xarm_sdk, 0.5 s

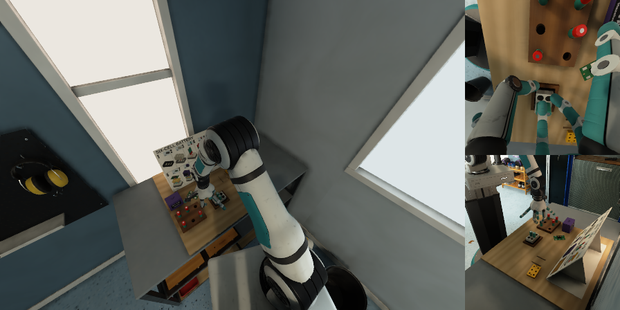R 505 202 924, -1 0 -100, 91 -42 -1, 29, tips 0 -22 146, 111 -36 130, 13 18 146, -13 18 146, -111 -36 131. Base. Camera 22 169 1739, 69 -17 -70, -23 -97 0
arm.set_servo_cartesian([505.3, 202.0, 923.6, -179.7, 0.1, 65.4])
arm.set_gripper_position(154)
arm.move_thumb(0.0, -22.3, 146.1)
arm.move_index(111.1, -36.1, 130.5)
arm.move_middle(13.1, 18.2, 146.5)
arm.move_ring(-13.2, 18.0, 146.4)
arm.move_little(-111.4, -35.8, 130.7)
base.move(0.0, 0.0, 0.0)

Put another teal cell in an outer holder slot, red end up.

arm.set_servo_cartesian([467.2, 249.1, 909.7, -179.9, 0.1, 72.1])
arm.set_gripper_position(158)
arm.move_thumb(0.0, -21.9, 146.0)
arm.move_index(112.1, -36.3, 129.4)
arm.move_middle(13.4, 18.5, 146.5)
arm.move_ring(-13.8, 18.3, 146.9)
arm.move_little(-113.0, -36.4, 129.0)
